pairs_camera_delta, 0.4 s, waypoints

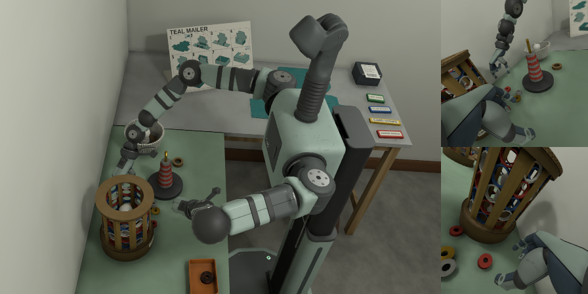R -336 147 1631, 8 80 59, -62 50 -60, 35, tips 12 7 104, 13 72 105, 5 37 62, -8 34 55. L -116 210 1549, 9 35 93, 91 35 -21, 38, tips 13 -5 104, 13 -74 106, 5 -36 62, -8 -34 55. Base. Camera 1368, 11 -70 -70

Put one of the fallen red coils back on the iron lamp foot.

R: position x=+2 y=+7 z=+3 grip=-5 thumb thumb_x=+1 thumb_y=+3 thumb_z=+0 index index_x=-1 index_y=-2 index_z=+0 middle middle_x=+0 middle_y=+0 middle_z=+0 ring ring_x=+0 ring_y=+0 ring_z=+0 | L: position x=+0 y=+0 z=+0 grip=+1 thumb thumb_x=+0 thumb_y=+0 thumb_z=+0 index index_x=+0 index_y=+0 index_z=+0 middle middle_x=+0 middle_y=+0 middle_z=-1 ring ring_x=+0 ring_y=+0 ring_z=+0 | base forward=+0 left=+0 turn_left=+0.0
